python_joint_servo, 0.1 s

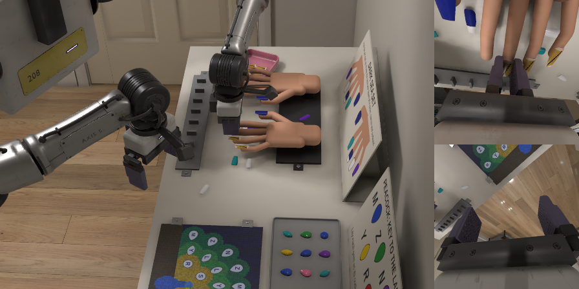R joints 95 36 -83 104 96 -98 69, 505 -141 275, 0 0 -100, 0 -100 0, 94. L joints 84 52 -106 121 75 -74 102, 419 223 62, 0 0 -100, 50 -87 0, 15. Torso joints 391. Base. Camera 1234 -853 1232, -46 58 -67, 81 58 -6
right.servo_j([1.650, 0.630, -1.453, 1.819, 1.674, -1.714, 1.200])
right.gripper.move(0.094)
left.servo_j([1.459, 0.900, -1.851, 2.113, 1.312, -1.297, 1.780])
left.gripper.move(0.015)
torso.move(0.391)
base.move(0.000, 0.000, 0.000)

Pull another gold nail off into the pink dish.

left.servo_j([1.462, 0.901, -1.849, 2.115, 1.317, -1.300, 1.778])
left.gripper.move(0.000)
